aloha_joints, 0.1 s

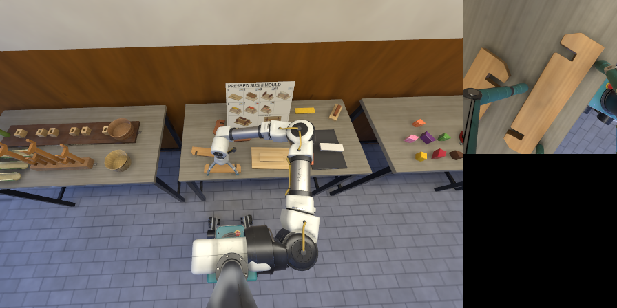R joints 102 17 -118 97 -87 64 80, 474 30 10, 6 0 -100, -100 4 -6, 145, tips 0 -29 200, 91 52 196, -90 52 197. Torso joints 338. Base. Camera 79 -8 1022, 43 -2 -90, -5 -100 0
[1.789, 0.295, -2.058, 1.686, -1.514, 1.111, 1.397, 0.83, 0.000, -0.029, 0.200, 0.091, 0.052, 0.196, -0.090, 0.052, 0.197, 0.338, 0.000, 0.000, 0.000]

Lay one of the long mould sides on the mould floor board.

[1.788, 0.295, -2.057, 1.685, -1.514, 1.111, 1.396, 0.83, 0.000, -0.029, 0.200, 0.090, 0.052, 0.197, -0.090, 0.052, 0.197, 0.338, 0.000, 0.000, 0.000]
